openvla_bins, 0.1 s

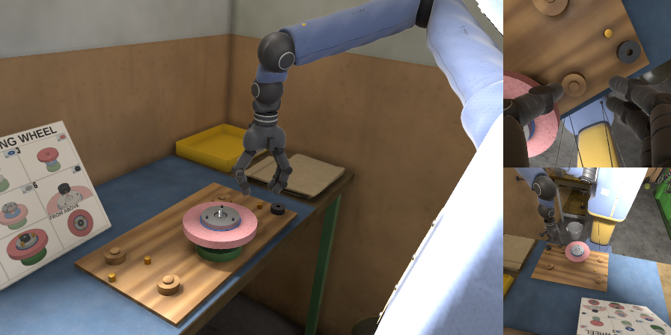R 25 51 1099, -5 91 41, 93 -11 34, 57, tips 0 -42 176, 15 37 178, -15 37 178. Base. Camera 632, 7 -91 -42

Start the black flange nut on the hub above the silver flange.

138 131 143 129 114 122 75 128 120 130 128 136 130 128 136 130 128 128 128
